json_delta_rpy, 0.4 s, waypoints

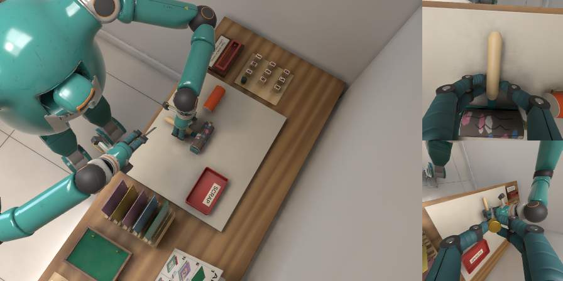R 383 37 260, -17 71 -68, 4 70 72, 10, tips 0 -13 144, 12 15 146, -12 13 146. L 393 225 40, 2 0 -100, -22 97 -1, 26, tips 0 22 146, 12 -22 147, -12 -22 147. Base. Camera 740 -150 1412, -17 28 -94, 72 69 7

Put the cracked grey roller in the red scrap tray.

{"right": {"position": {"x": 0.0, "y": 0.2, "z": 0.2}, "rotation": {"roll": 0.0, "pitch": -0.1, "yaw": 0.1}, "grip": 0.00, "thumb": {"thumb_x": 0.0, "thumb_y": 25.0, "thumb_z": -13.0}, "index": {"index_x": 0.0, "index_y": -24.0, "index_z": -12.0}, "middle": {"middle_x": 0.0, "middle_y": -20.0, "middle_z": -9.0}}, "left": {"position": {"x": 0.0, "y": 0.0, "z": 9.1}, "grip": 0.30, "thumb": {"thumb_x": 0.0, "thumb_y": 6.9, "thumb_z": 0.2}, "index": {"index_x": 0.0, "index_y": -5.2, "index_z": 0.0}, "middle": {"middle_x": 0.0, "middle_y": -4.9, "middle_z": 0.1}}}
